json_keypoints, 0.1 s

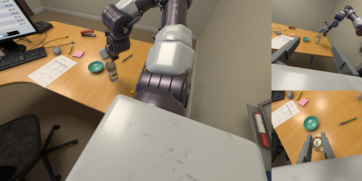R 426 -464 193, 63 -35 -70, -48 -88 0, 26. L 522 69 320, -7 -99 -8, -100 7 -1, 104. Camera 82 -67 580, 21 -51 -83, -93 -38 0
{"right": {"points": [350.4, -421.7, 277.0, 436.7, -443.3, 193.2, 414.4, -483.8, 193.4]}, "left": {"points": [530.0, 188.3, 329.4, 459.9, 73.3, 319.5, 583.6, 64.7, 321.0]}}

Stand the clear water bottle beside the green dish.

{"right": {"points": [362.2, -412.8, 299.3, 447.5, -436.6, 215.7, 427.5, -472.9, 215.9]}, "left": {"points": [529.6, 188.8, 329.5, 459.6, 73.7, 319.5, 583.3, 65.1, 321.3]}}
